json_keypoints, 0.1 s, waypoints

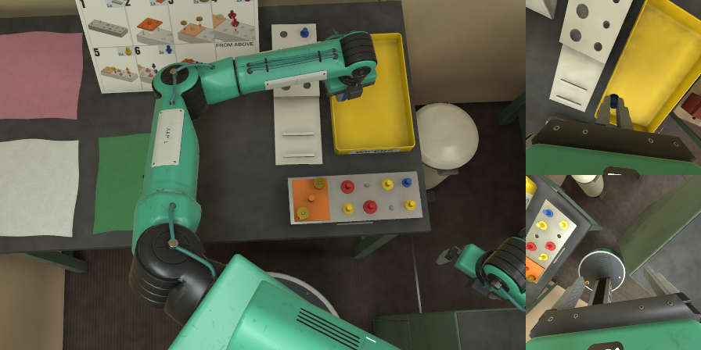R 398 -215 1094, 0 0 -100, 0 -100 0, 110. L 638 214 975, 0 0 -100, 78 -63 0, 12. Base. Camera 88 72 2221, 21 15 -97, 57 -82 0
{"right": {"points": [398.3, -215.1, 1214.4, 398.1, -150.2, 1094.4, 398.0, -280.2, 1094.4]}, "left": {"points": [638.8, 214.7, 1094.6, 650.6, 204.2, 974.6, 626.0, 224.0, 974.6]}, "base": [0.0, 0.0, 0.000]}

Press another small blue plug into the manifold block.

{"right": {"points": [398.3, -215.1, 1214.3, 398.2, -150.0, 1094.3, 398.2, -280.0, 1094.3]}, "left": {"points": [615.1, 173.4, 1094.6, 623.5, 166.9, 974.6, 607.3, 178.7, 974.5]}, "base": [-0.3, -0.5, 0.000]}
